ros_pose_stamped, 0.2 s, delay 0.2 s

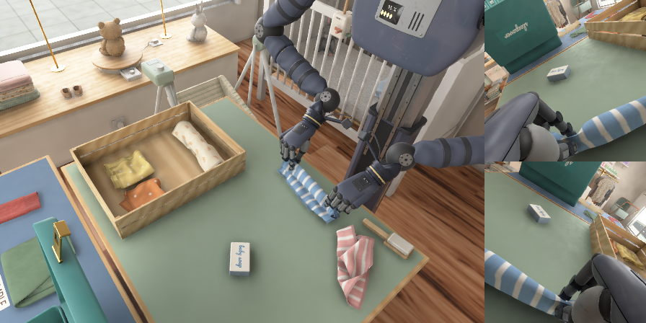R 282 -93 851, 22 13 -97, 97 -12 21, 0, tips 12 35 125, 17 50 125, 7 45 63, -10 43 56, -22 42 51. L 303 77 851, 19 -23 -96, -97 10 -21, 0, tips 15 -37 124, 22 -51 126, 6 -45 63, -10 -43 56, -22 -42 51. Base. Camera 872 328 1604, -46 -51 -72, -76 65 3
right_pose: {position: {x: 0.2818, y: -0.0933, z: 0.8515}, orientation: {x: 0.737, y: 0.664, z: 0.126, w: 0.027}}
right_gripper: {position: 0.0000}
right_thumb: {thumb_x: 0.0118, thumb_y: 0.0353, thumb_z: 0.1251}
right_index: {index_x: 0.0170, index_y: 0.0498, index_z: 0.1251}
right_middle: {middle_x: 0.0065, middle_y: 0.0451, middle_z: 0.0631}
right_ring: {ring_x: -0.0103, ring_y: 0.0433, ring_z: 0.0559}
right_little: {little_x: -0.0220, little_y: 0.0419, little_z: 0.0507}
left_pose: {position: {x: 0.3033, y: 0.0773, z: 0.8510}, orientation: {x: 0.652, y: -0.743, z: 0.149, w: 0.006}}
left_gripper: {position: 0.0000}
left_thumb: {thumb_x: 0.0152, thumb_y: -0.0374, thumb_z: 0.1244}
left_index: {index_x: 0.0220, index_y: -0.0510, index_z: 0.1258}
left_middle: {middle_x: 0.0063, middle_y: -0.0451, middle_z: 0.0626}
left_ring: {ring_x: -0.0101, ring_y: -0.0433, ring_z: 0.0560}
left_little: {little_x: -0.0219, little_y: -0.0417, little_z: 0.0509}
base: {forward: 0.0000, left: 0.0000, turn_left: 0.000}

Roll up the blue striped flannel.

right_pose: {position: {x: 0.2734, y: -0.0923, z: 0.8430}, orientation: {x: 0.745, y: 0.662, z: 0.042, w: -0.071}}
right_thumb: {thumb_x: 0.0167, thumb_y: 0.0546, thumb_z: 0.1190}
right_index: {index_x: 0.0198, index_y: 0.0341, index_z: 0.1189}
right_middle: {middle_x: 0.0065, middle_y: 0.0452, middle_z: 0.0631}
right_ring: {ring_x: -0.0107, ring_y: 0.0430, ring_z: 0.0556}
right_little: {little_x: -0.0216, little_y: 0.0419, little_z: 0.0506}
left_pose: {position: {x: 0.2937, y: 0.0778, z: 0.8421}, orientation: {x: 0.663, y: -0.741, z: 0.050, w: 0.095}}
left_gripper: {position: 0.0003}
left_thumb: {thumb_x: 0.0168, thumb_y: -0.0526, thumb_z: 0.1189}
left_index: {index_x: 0.0196, index_y: -0.0364, index_z: 0.1195}
left_middle: {middle_x: 0.0063, middle_y: -0.0451, middle_z: 0.0625}
left_ring: {ring_x: -0.0098, ring_y: -0.0436, ring_z: 0.0555}
left_little: {little_x: -0.0215, little_y: -0.0417, little_z: 0.0509}
base: {forward: -0.0001, left: 0.0000, turn_left: 0.000}
